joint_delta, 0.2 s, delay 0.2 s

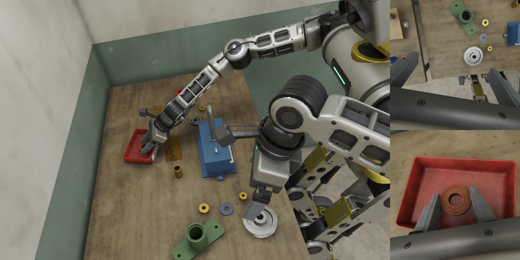R joints 78 13 -115 41 -114 25 51, 722 -160 800, 70 6 -71, 9 -100 0, 45. L joints -12 119 40 109 -59 88 -160, 388 310 1168, 27 -7 -96, -26 -96 0, 110. Torso joints 391. Base. Camera 445 623 1648, 7 -70 -71, -99 5 -14

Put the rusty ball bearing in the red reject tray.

R498499500497499498500512 B500500500
